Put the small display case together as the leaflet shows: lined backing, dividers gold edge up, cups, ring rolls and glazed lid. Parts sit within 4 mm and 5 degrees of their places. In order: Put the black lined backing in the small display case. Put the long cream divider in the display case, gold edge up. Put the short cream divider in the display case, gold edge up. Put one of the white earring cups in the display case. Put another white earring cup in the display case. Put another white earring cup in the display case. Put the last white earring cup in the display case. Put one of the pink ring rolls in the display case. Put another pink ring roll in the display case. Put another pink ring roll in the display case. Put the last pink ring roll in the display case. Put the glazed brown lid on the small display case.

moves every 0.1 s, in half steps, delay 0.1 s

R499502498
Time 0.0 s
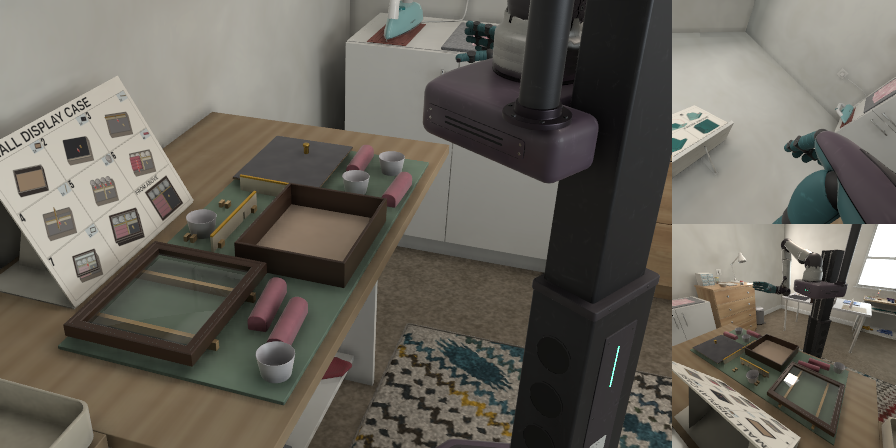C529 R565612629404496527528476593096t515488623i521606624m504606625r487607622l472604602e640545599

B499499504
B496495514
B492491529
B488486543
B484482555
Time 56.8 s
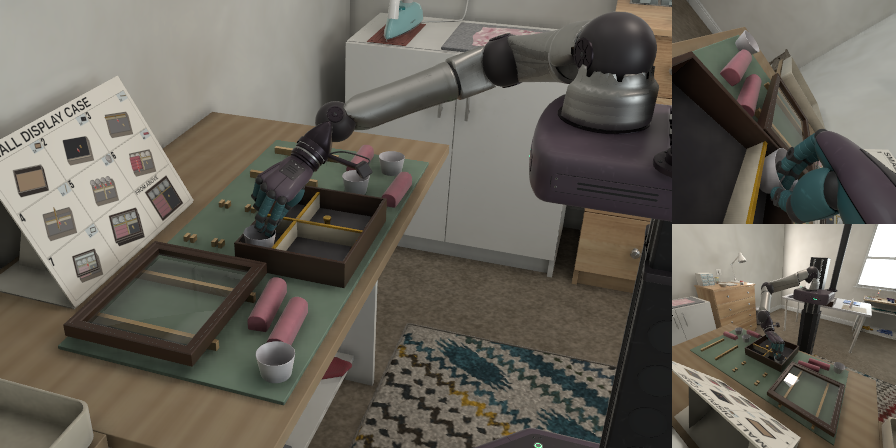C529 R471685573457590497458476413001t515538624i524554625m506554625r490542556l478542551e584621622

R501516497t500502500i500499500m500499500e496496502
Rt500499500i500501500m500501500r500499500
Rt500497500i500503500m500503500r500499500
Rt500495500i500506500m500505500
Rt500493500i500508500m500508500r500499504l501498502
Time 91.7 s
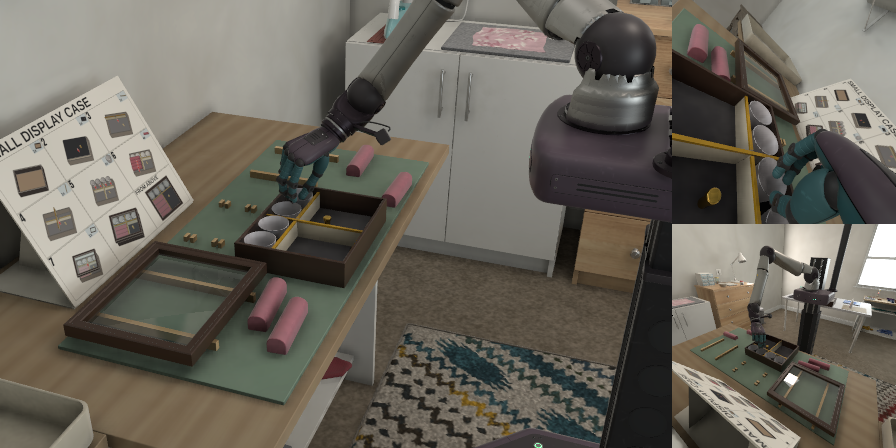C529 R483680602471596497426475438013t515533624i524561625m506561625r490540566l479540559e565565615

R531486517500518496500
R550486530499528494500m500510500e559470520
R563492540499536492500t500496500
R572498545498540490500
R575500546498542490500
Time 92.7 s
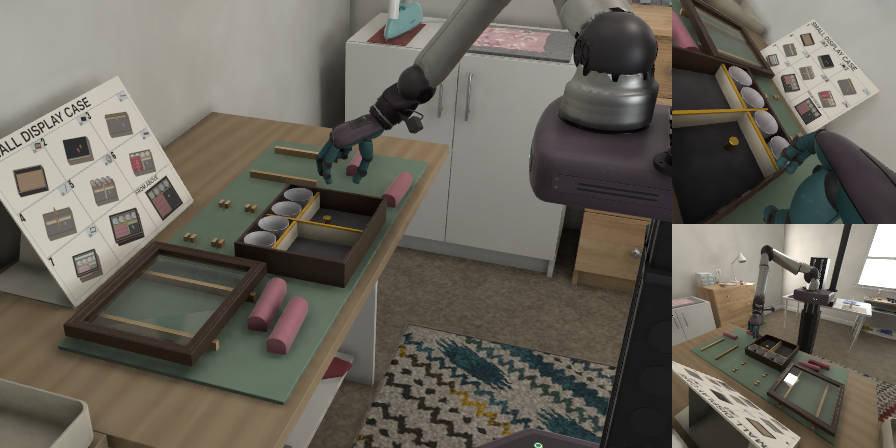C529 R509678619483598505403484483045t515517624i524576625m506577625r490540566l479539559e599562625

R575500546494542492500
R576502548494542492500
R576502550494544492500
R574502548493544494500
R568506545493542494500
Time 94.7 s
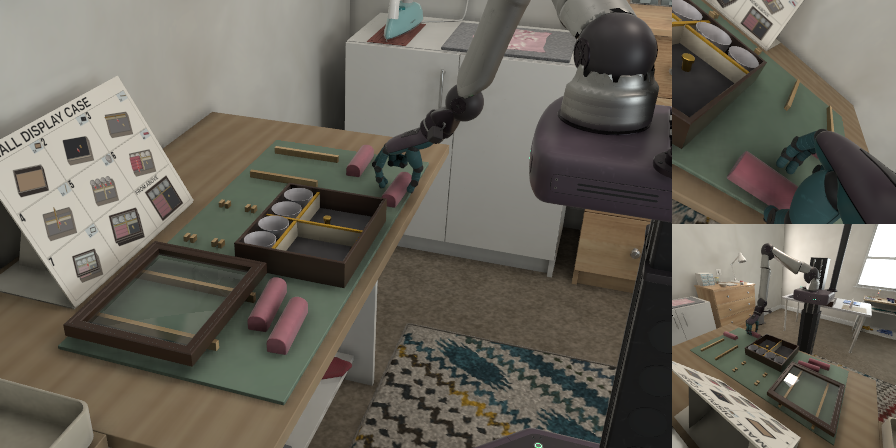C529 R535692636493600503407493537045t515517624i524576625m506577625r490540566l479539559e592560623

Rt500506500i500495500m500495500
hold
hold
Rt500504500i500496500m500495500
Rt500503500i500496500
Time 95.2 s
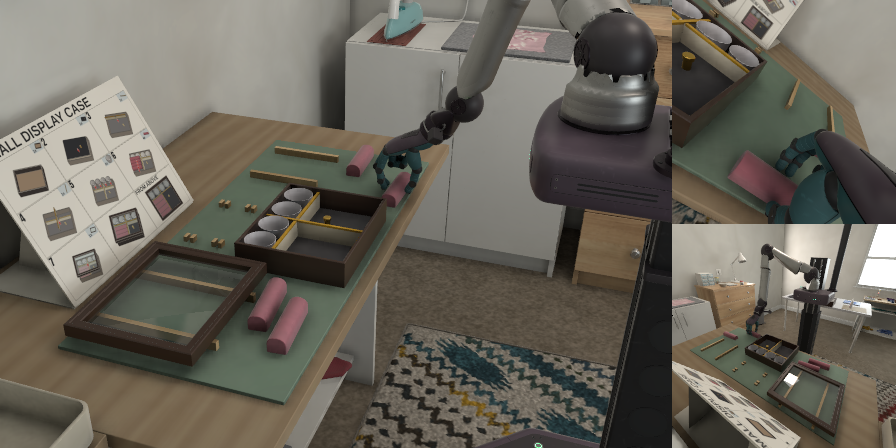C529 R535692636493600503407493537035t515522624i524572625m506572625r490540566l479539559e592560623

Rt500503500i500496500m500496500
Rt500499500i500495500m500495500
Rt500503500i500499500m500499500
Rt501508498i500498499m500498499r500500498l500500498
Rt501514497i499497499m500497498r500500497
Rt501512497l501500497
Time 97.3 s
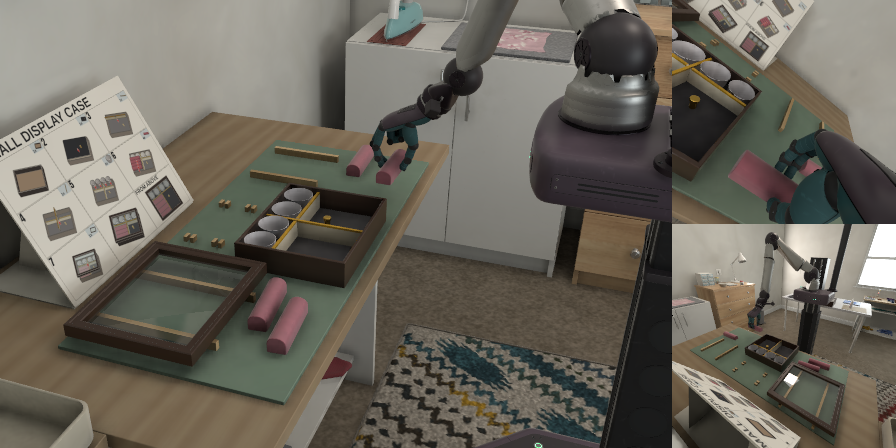C529 R530675625492600501407493536028t515525624i523568625m506568625r490543556l478542551e588544613

R442500383494498501500
R444502383
R444500383495498502500
R444500383495498502500
R444500383495498502500
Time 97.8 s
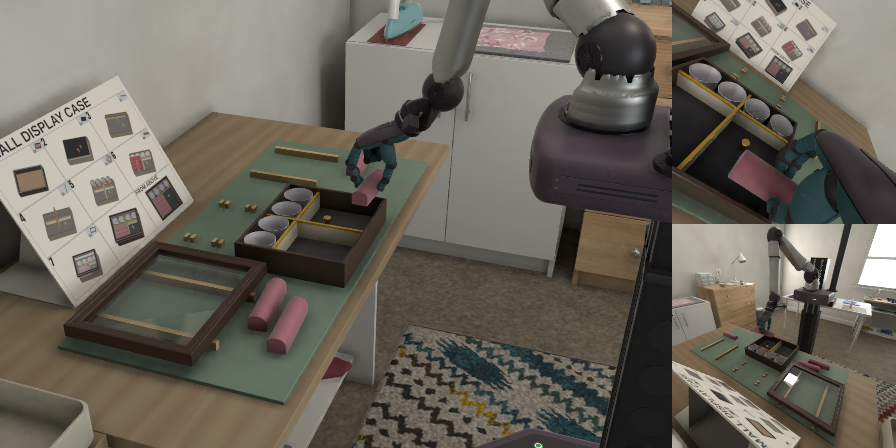C529 R516675600491600497407493535028t515525624i523568625m506568625r490543556l478542551e567542603

R442500383495498502500
R443502381495498502500e432496436
R444502383495498502500e436498434
R447500388496498502500e442498434
R455500406496498502500e456496439
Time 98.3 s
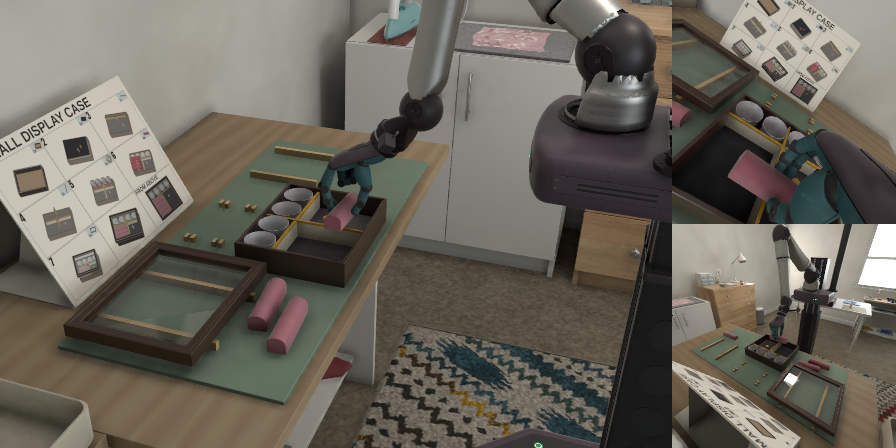C529 R503675574490599492406493534028t515525624i523568625m506568625r490543556l478542551e551543589

R466500428e470494452
R482502458e485494471
Re496492486
hold
hold
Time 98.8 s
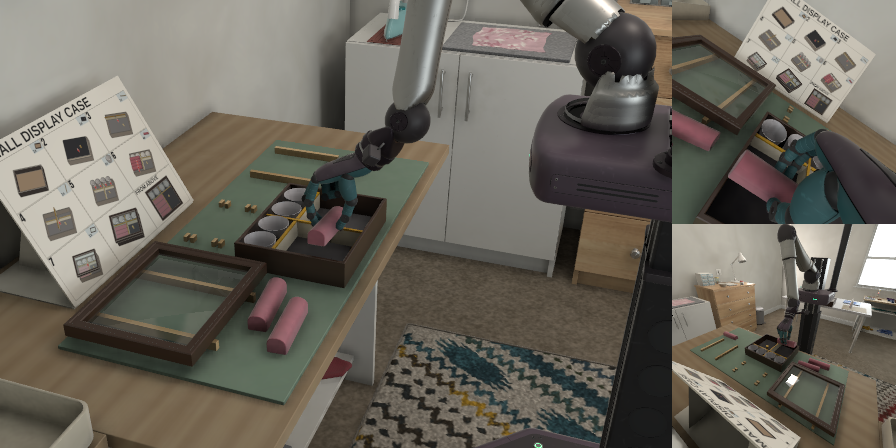C529 R499675565490599491406493534028t515525624i523568625m506568625r490543556l478542551e546543583

R501512497
R501524497499498503500
R501530497
R502528499
R503518501
R504512505503500501500
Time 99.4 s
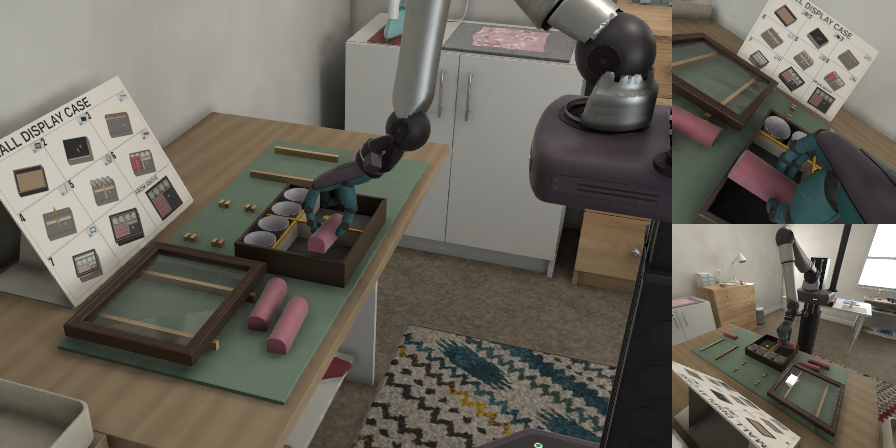C529 R499679565489599491406492533028t515525624i523568625m506568625r490543556l478542551e544548585

R503510503504500500500
R502514499
R500520496505500498500
R500526496507500497500
R499528494509500496500
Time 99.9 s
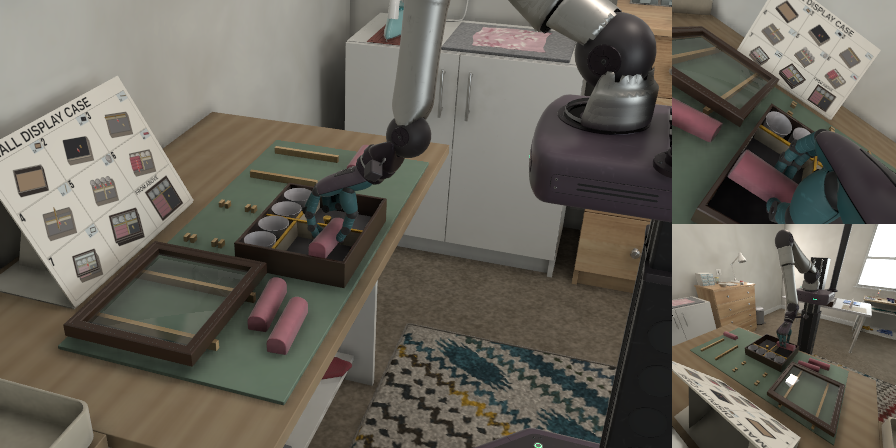C529 R499682566489599493406492533028t515525624i523568625m506568625r490543556l478542551e541551584

R501528493510500498500
R499524494510500498500
R500522496508500499500
R500520496507500497500
R500520496505500498500t500508499i500496499m500496499
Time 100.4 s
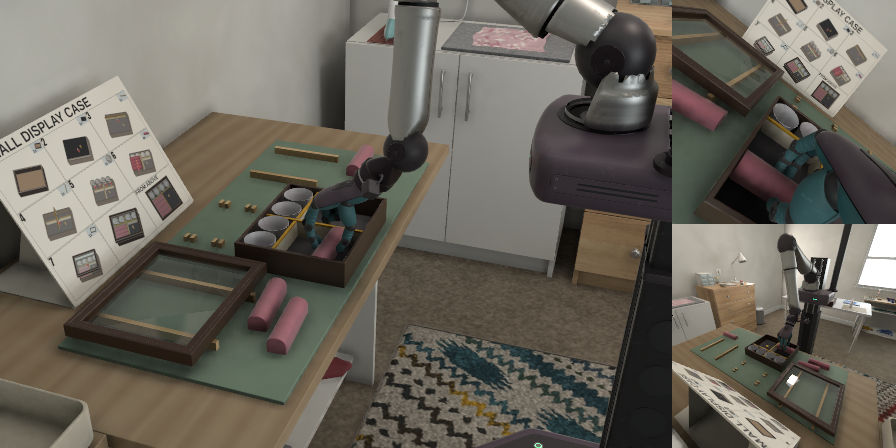C529 R499688565491600500406492532028t515525624i523568625m506568625r490543556l478542551e536555579

Rt500503500i500499500m500499500
R501508497t500499500i500501500m500501500
Rt500497500i500504500m500503500
Rt500496500i500505500m500505500
Rm500504500
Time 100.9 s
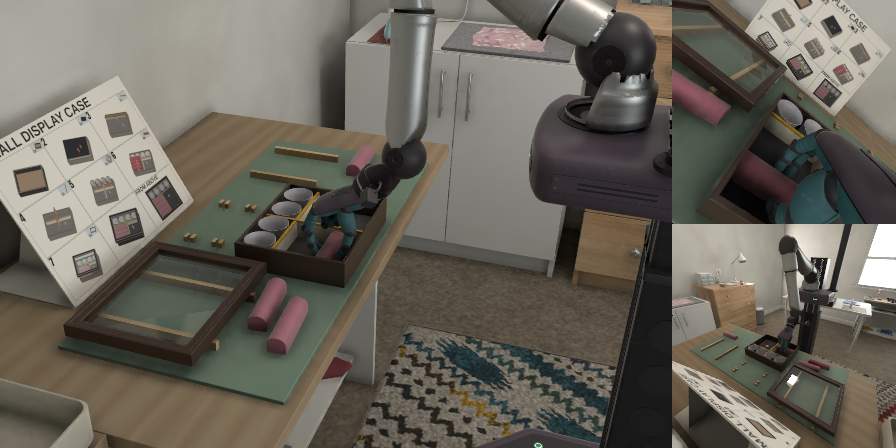C529 R499690565492600502406492532033t515523624i524571625m507570625r490543556l478542551e535557578

Rr500499502l500499501
Ri500501500m500501500r500499504l501497503
Rt500499500r500497505l501498505
Rr500499506l500499503
Rl500500502
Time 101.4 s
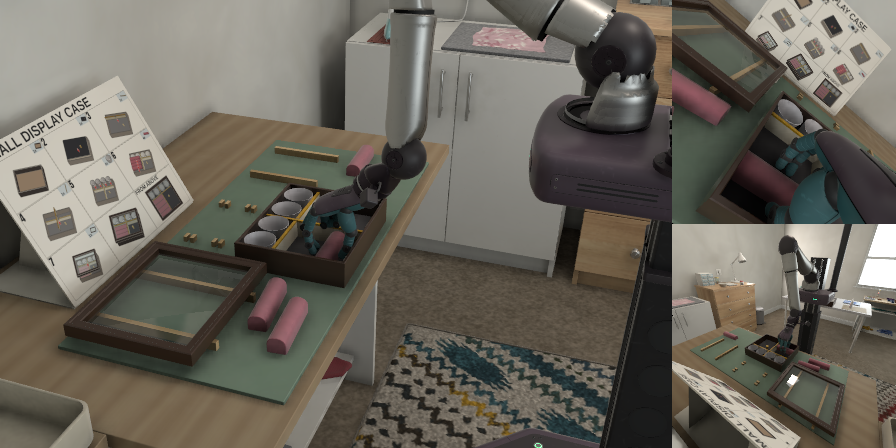C529 R499690565492600502406492532039t515520624i524574626m507574625r490540560l479539555e535557578

Rr500500504l500500502
hold
Rr500500502
R501498497l500500502
R501480497r500500501
R499464498
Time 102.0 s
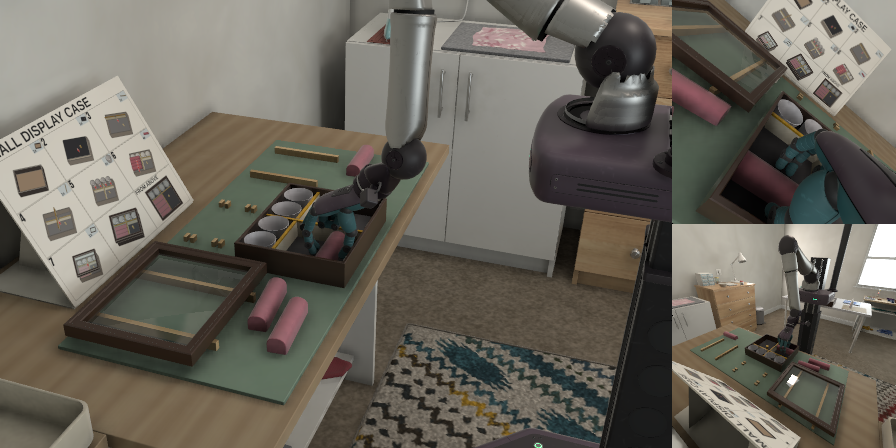C529 R499689565492600502406492532039t515520624i524574626m507574625r490540565l478539558e535556578

R491464500l501500501
R482476504t500506500i500494500m500494500
R473490508t500512500i500488500m500488500
R469498509503502501500t500512500i500488500m500488500
R471502508t500503499i500498499m500499499
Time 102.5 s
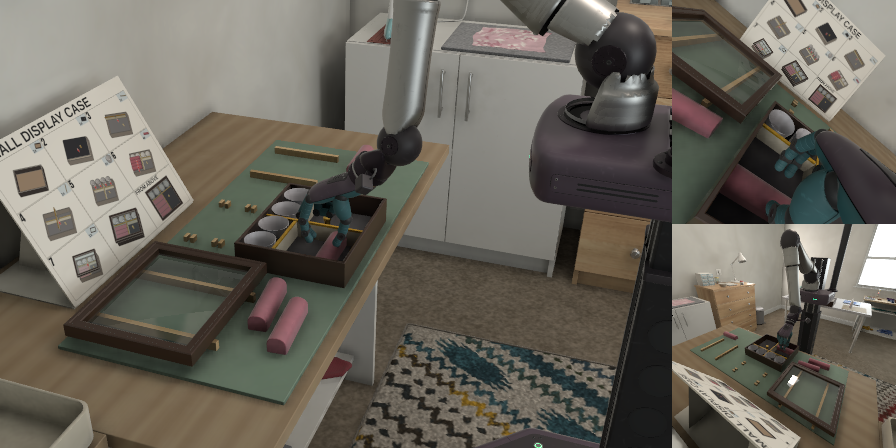C529 R495683566492600502406492532024t515527625i524566626m507566625r490540566l479539559e537550576

R471502508t501507498i499496499m500497499r500500498l500500499
R473504508t500499500i500499500m500499500r499500500l500500501
R473510508t501504500i500495500m500495500r500500499l500500499
R482522504t501506499i500495499m499495499r500501498l500500498
R490532502t500502500i500499500m500499500r500500501l500500501
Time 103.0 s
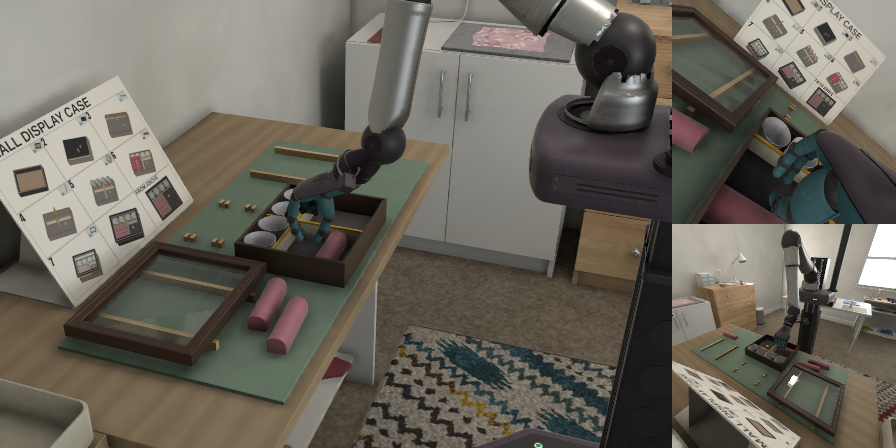C529 R489684569492600503406492533014t515532624i524561625m507561625r490540565l479539559e535552575

R499536498t500501500i500499500m500499500r500500501l500500501
R507536495t499496501i500502501m500502501
R520526491t500501500i500499500m500499500
R530516489t500499501i500501501m500500501
R536506487
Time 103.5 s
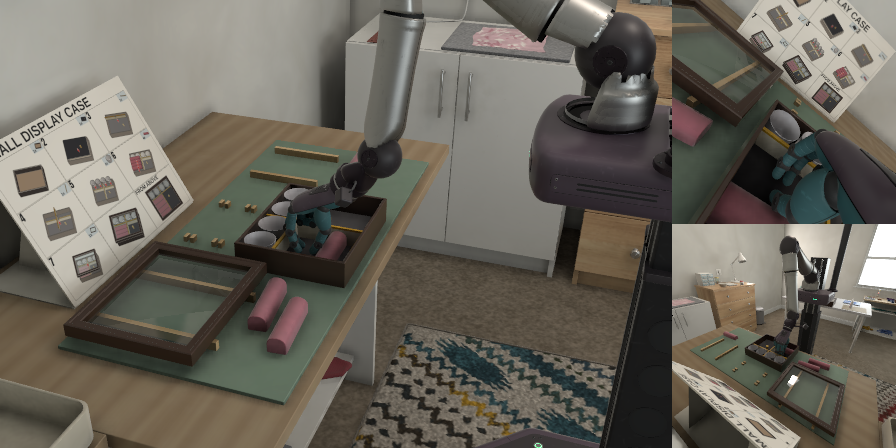C529 R490691568492600503406491533010t515534624i523560625m506560625r490540566l479539559e533558576

R535502485i500501500
R527502488
R520502491t500499500
R513502494
hold
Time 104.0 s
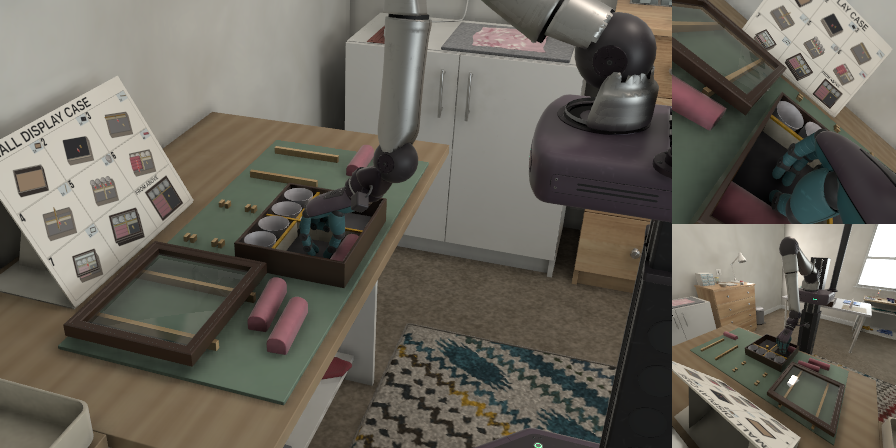C529 R496691566492600503406491533011t515534624i524560625m506560626r490540566l479539559e533558576

hold
hold
R501482497t499498500e514472503
R501460497
R499440494
